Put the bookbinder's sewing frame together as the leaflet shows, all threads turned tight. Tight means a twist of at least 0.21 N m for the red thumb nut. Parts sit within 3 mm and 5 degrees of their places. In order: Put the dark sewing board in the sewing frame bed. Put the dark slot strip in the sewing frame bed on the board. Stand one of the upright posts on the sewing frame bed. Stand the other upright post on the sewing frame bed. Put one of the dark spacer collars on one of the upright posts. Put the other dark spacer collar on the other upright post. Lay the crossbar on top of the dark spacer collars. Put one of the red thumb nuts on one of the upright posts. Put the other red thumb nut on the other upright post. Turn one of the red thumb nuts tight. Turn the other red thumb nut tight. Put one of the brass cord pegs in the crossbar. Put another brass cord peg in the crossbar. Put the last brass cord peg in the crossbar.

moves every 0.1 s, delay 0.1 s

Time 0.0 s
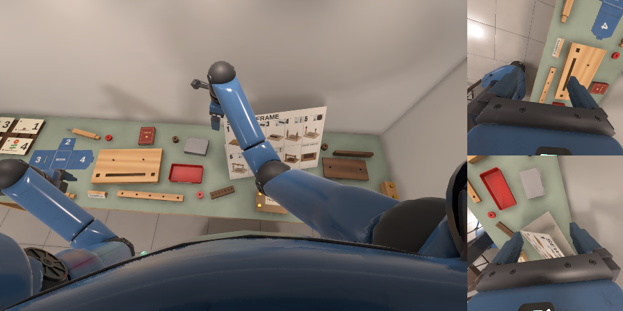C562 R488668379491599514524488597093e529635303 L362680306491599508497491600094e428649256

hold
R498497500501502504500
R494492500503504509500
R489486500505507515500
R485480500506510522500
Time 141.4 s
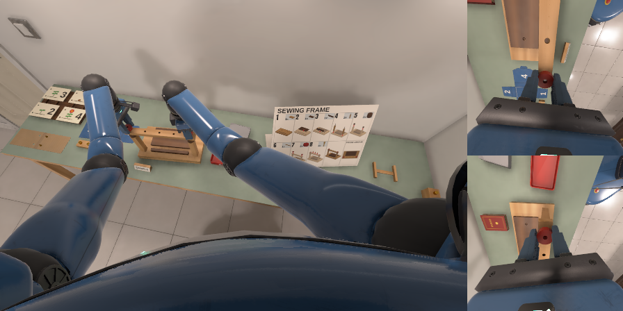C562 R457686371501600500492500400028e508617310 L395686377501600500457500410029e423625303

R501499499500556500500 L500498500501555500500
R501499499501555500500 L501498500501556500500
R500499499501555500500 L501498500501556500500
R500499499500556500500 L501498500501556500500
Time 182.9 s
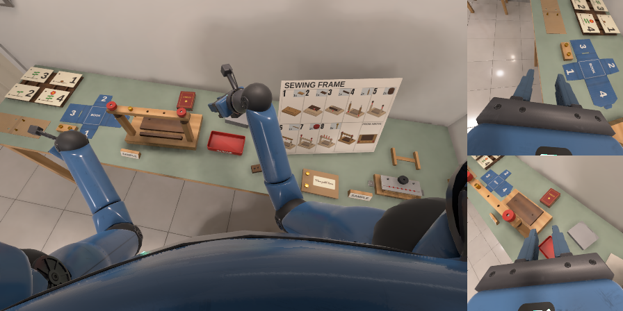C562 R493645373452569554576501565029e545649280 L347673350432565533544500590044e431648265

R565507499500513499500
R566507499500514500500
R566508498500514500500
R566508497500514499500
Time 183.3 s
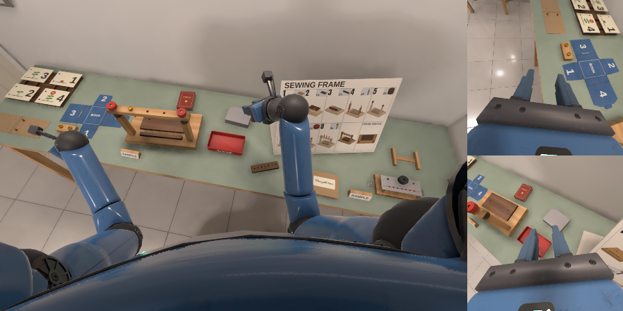C562 R522648373464569563587501549029e552651270 L347673350432565533544500590044e431648265

R566507495500514499500
R566507494500514500500
R566507493500514500500
R566508491500514499500
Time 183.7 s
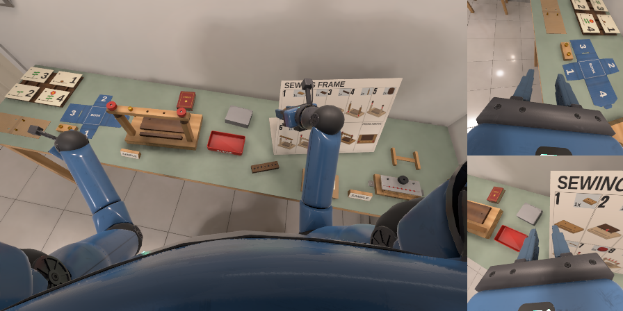C562 R551650370478569569595501530029e555652263 L347673350432565533544500590044e431648265

R566508489500514499500
R566507487500514499500
R565507485500514500500
R564508484500514500500
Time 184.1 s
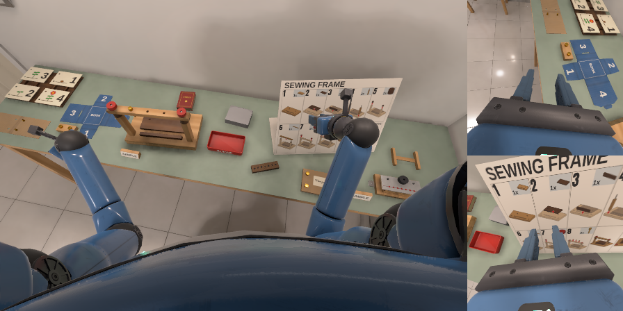C562 R579653364492569572599501510029e556653259 L347673350432565533544500590044e431648265

R564508483500513499500
R565507482499513499500
R565507480499514499500
R563507478500514499500
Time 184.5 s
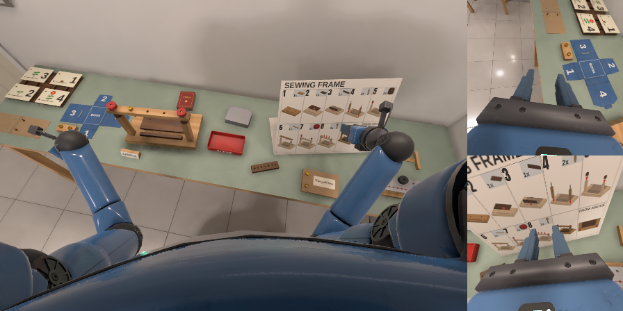C562 R604656357504570572600501493029e557653259 L347673350432565533544500590044e431648265

R563507477500513500500
R563507477500513500500
R563507476500514499500
R563508476499514499500
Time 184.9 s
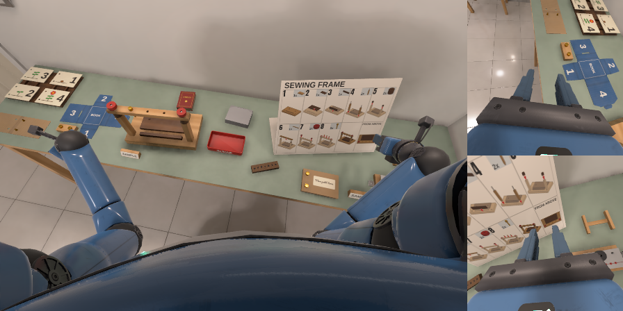C562 R634659346520569569596501471029e564652262 L347673350432565533544500590044e431648265

R563508476499513500500
R563507476500513500500
R563506475500514499500
R563507475500514499500
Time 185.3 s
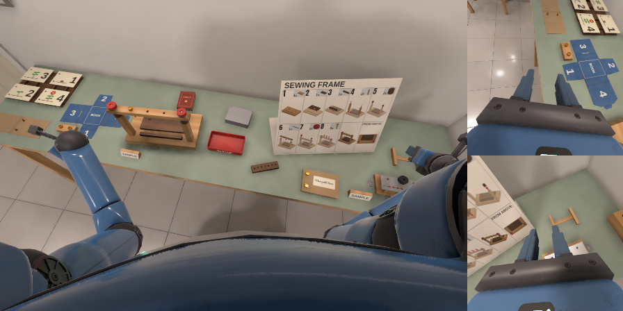C562 R661662335533570564588501453029e574650265 L347673350432565533544500590044e431648265

R563507475500513499500
R563506475499513500500
R563506475499513500500
R562507475500513499500
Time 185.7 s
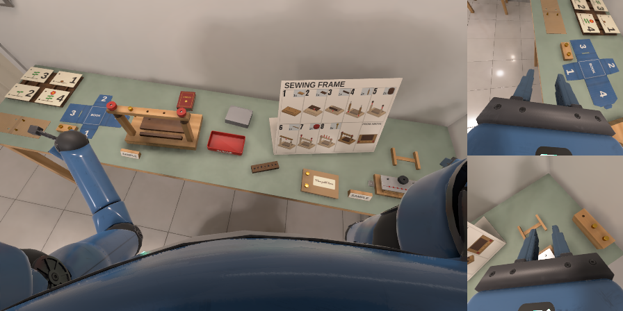C562 R688665325544570556578501437029e589645267 L347673350432565533544500590044e431648265

R561508475500514499500
R559509475500513500500
R548519480499510500500
R535530486499508499500
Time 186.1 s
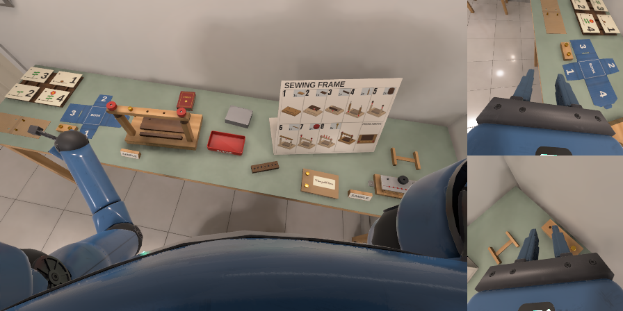C562 R712671315553570547566501425029e604637267 L347673350432565533544500590044e431648265

R519530492500505499500
R507523497
R501514499
hold
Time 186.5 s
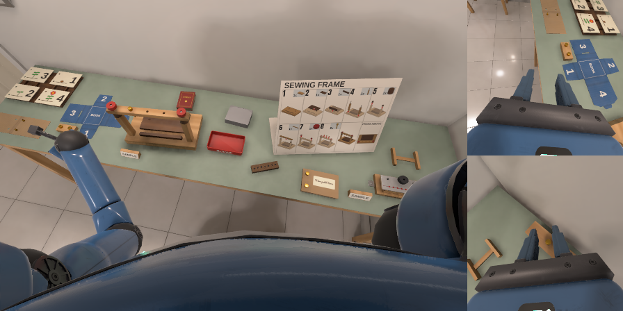C562 R717681313556569545563500422029e607635267 L347673350432565533544500590044e431648265

hold
R499511499
R498521499
R499521499
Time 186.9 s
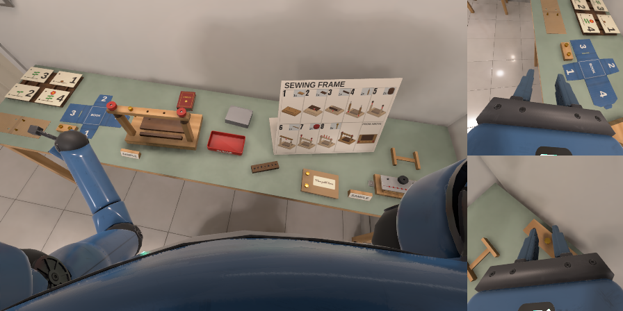C562 R717686313556569545563500422029e607635267 L347673350432565533544500590044e431648265

R500516500
R500509500
hold
hold
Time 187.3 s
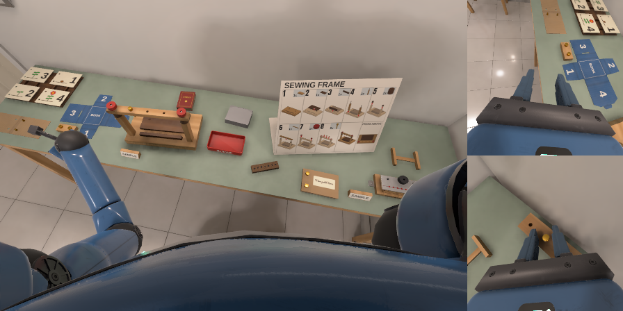C562 R717690313556569545563500422029e608634268 L347673350432565533544500590044e431648265

R500499500500500500477
hold
hold
hold
hold
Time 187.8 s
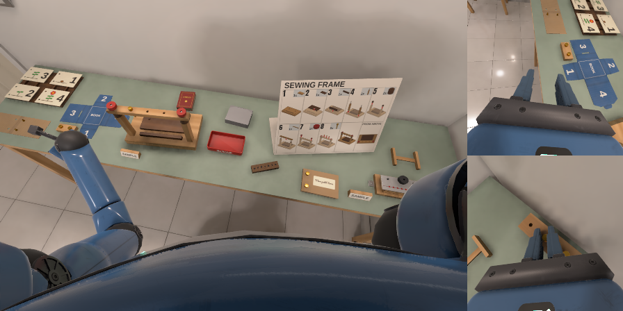C562 R717690313556569545563500422012e608634268 L347673350432565533544500590044e431648265

hold
R500498500
R500490500
R500482500
R500477500
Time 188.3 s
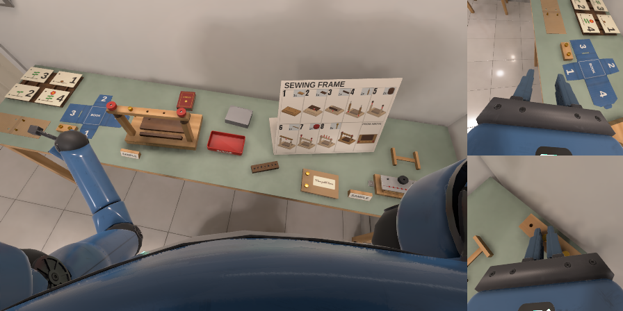C562 R717687313556569545563500422012e607635267 L347673350432565533544500590044e431648265

R499474500
R497467501500499500500
R491463502500497500500
R471470507500493500500
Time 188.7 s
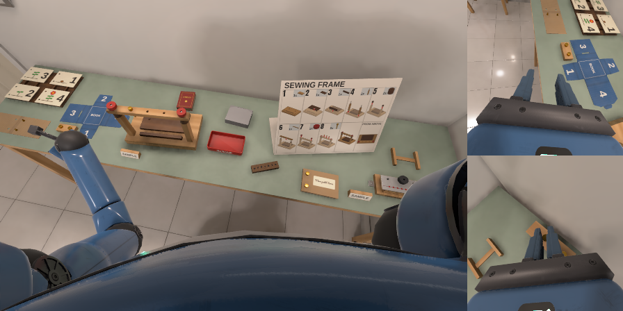C562 R716674313556569546563500423012e605636267 L347673350431565533544500590044e431648265

R451480513500489500500
R440487516500487500500
R437490516500486500500
R436491516500486501500
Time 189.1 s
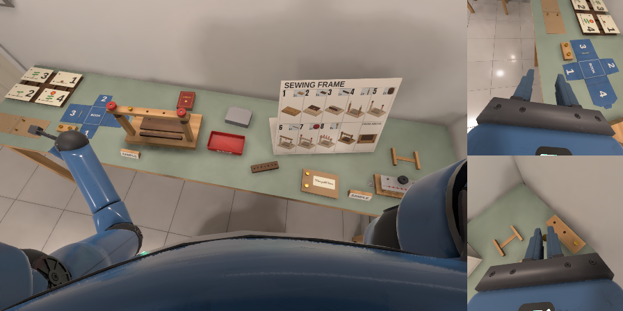C562 R694665318548569553575499434012e589645265 L347673350431565533544500590044e431648265

R437491516500486501500
R437491516500485501500
R437491515501485500500
R436491516501485500500
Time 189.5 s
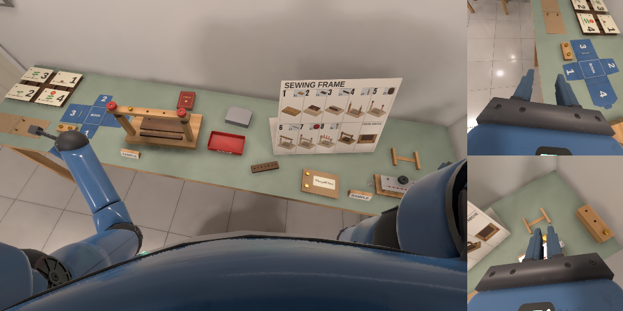C562 R667661325536570562587499451012e574650262 L347673350431565533544500590044e431648265

R436491515500486501500
R437491515500486501500
R436491515500485501500
R436491515500485501500
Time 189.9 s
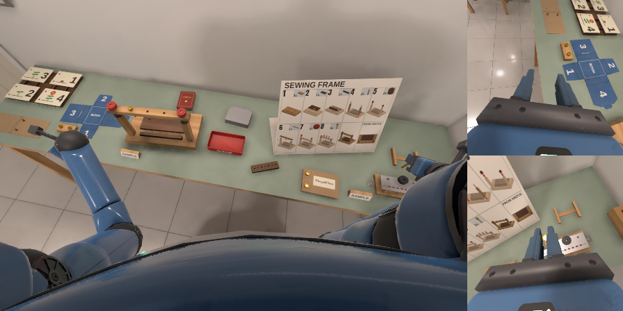C562 R639657331522570568595499470012e561652258 L347673350432565533544500590044e431648265

R436491515501485501500
R436491515501486500500
R436491515500486500500
R436491515500485501500
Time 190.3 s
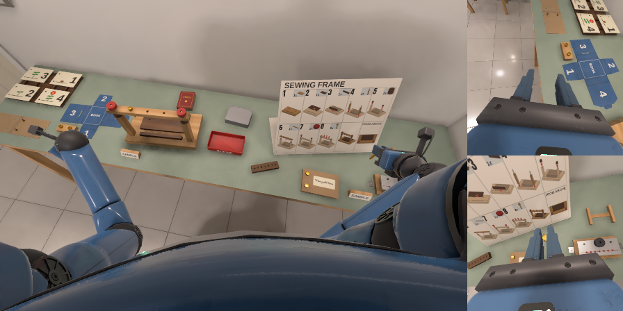C562 R611653338507570571600499491012e552653253 L347673350431565533544500590044e431648265

R436491514500485501500
R436490514501485501500
R436490514501486501500
R436490514500486501500
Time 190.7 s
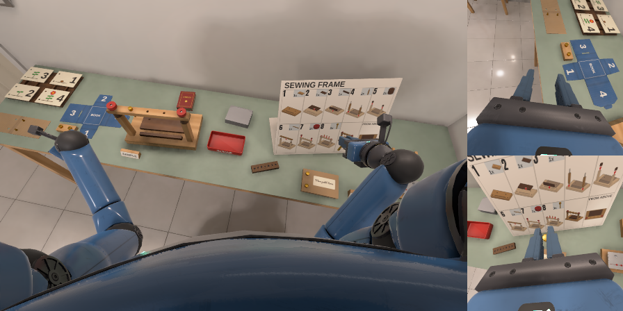C562 R583648344492570571599500512012e549652248 L347673350431565533544500590044e431648265

R436491514500485501500
R436491514500485501500
R436490514500486501500
R436490514501486500500
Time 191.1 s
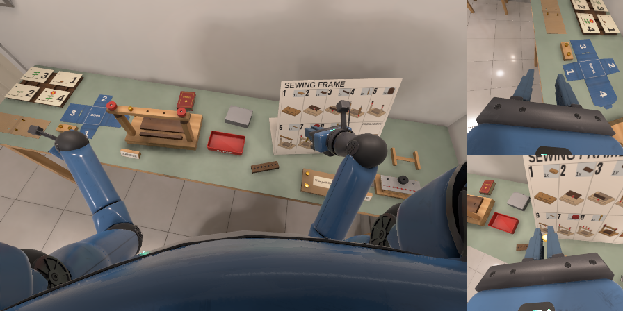C562 R555644349477570567595500532012e553653250 L347673350432565533544500590044e431648265

R435491514501485500500
R435490513500485501500
R436490513500485501500
R436490514500486501500
